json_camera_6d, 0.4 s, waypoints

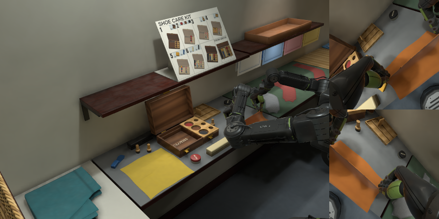R 540 0 1699, 26 92 30, -70 -3 71, 0, tips 15 38 125, 24 46 124, 6 46 125, -10 43 56, -22 42 51. L 380 77 1582, 21 94 26, 49 13 -86, 0, tips 17 -43 124, 26 -50 126, 6 -44 124, -10 -43 56, -22 -42 51. Base. Camera 913, -6 -87 -48
{"right": {"position": [0.540, 0.000, 1.699], "rotation": [-0.660, 0.399, -0.636, -0.703, -0.031, 0.710], "gripper": 0.000, "thumb": [0.015, 0.038, 0.125], "index": [0.024, 0.046, 0.124], "middle": [0.006, 0.046, 0.125], "ring": [-0.010, 0.043, 0.056], "little": [-0.022, 0.042, 0.051]}, "left": {"position": [0.380, 0.077, 1.582], "rotation": [0.846, -0.308, 0.435, 0.489, 0.126, -0.863], "gripper": 0.000, "thumb": [0.017, -0.043, 0.124], "index": [0.026, -0.050, 0.126], "middle": [0.006, -0.044, 0.124], "ring": [-0.010, -0.043, 0.056], "little": [-0.022, -0.042, 0.051]}, "base": [0.000, 0.000, 0.000]}

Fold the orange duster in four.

{"right": {"position": [0.534, 0.011, 1.714], "rotation": [-0.660, 0.400, -0.636, -0.704, -0.032, 0.710], "gripper": 0.000, "thumb": [0.021, 0.082, 0.099], "index": [0.016, 0.026, 0.113], "middle": [0.003, 0.027, 0.111], "ring": [-0.010, 0.043, 0.056], "little": [-0.021, 0.041, 0.051]}, "left": {"position": [0.375, 0.088, 1.596], "rotation": [0.846, -0.308, 0.436, 0.491, 0.127, -0.862], "gripper": 0.000, "thumb": [0.022, -0.083, 0.097], "index": [0.016, -0.027, 0.114], "middle": [0.003, -0.026, 0.111], "ring": [-0.010, -0.042, 0.056], "little": [-0.021, -0.041, 0.052]}, "base": [0.000, 0.000, 0.000]}
